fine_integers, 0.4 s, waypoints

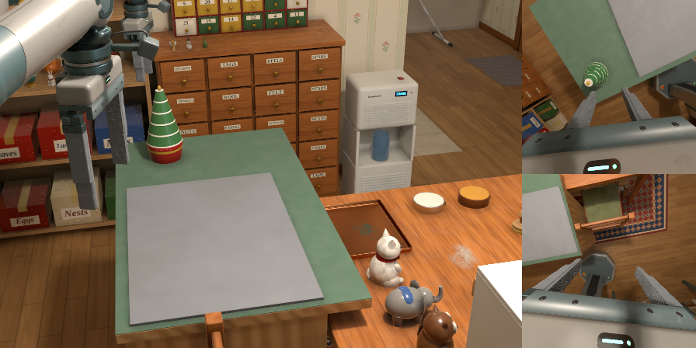R 510 -111 479, 0 0 -100, 0 -100 0, 128. L 264 839 296, 1 0 -100, 0 -100 0, 60. Base. Camera 874 -953 947, -14 87 -47, 99 14 -3
51034,-11116,47920,31398,-7,-41,12800,26432,83870,29571,-31407,-5,-188,6041,0,0,0

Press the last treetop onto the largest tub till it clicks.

51054,-11089,47910,31388,-5,-41,12800,24928,79373,32132,-31499,7,-205,6041,-9,1,0
